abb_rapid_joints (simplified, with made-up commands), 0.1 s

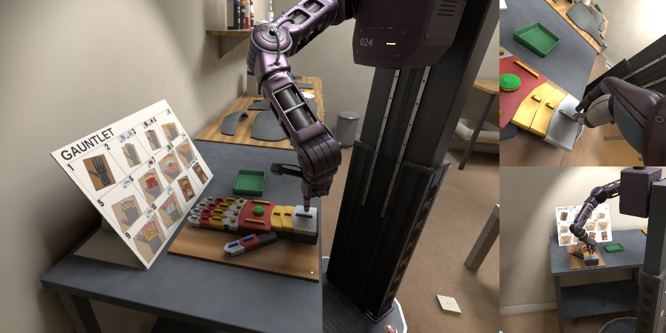R joints 70 -6 -125 73 -75 81 40, 316 35 95, 1 0 -100, -78 -63 -1, 0, tips 12 29 105, 15 44 106, 6 37 54, -9 35 48, -18 34 44. Torso joints 837. Base. Camera 725 403 478, -48 -74 -47, -84 54 2
MoveAbsJ [70.3,-6.5,-124.7,72.9,-74.6,80.9,39.8], v10, fine, tool0;
g_MoveTo 0.0;
Set_thumb [12.4,28.8,104.9];
Set_index [14.9,44.1,105.8];
Set_middle [5.7,37.1,54.3];
Set_ring [-8.8,35.1,48.4];
Set_little [-18.5,34.2,43.6];
Set_torso [837.4];
Set_base [0.0,0.0,0.0];

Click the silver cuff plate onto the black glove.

MoveAbsJ [76.3,-5.8,-123.1,85.2,-71.6,80.3,48.5], v500, fine, tool0;
g_MoveTo 18.1;
Set_thumb [12.5,12.8,104.9];
Set_index [13.9,63.1,105.8];
Set_middle [5.7,36.1,58.3];
Set_ring [-8.8,34.1,51.4];
Set_little [-18.5,34.2,45.6];
Set_base [0.2,0.0,0.0];
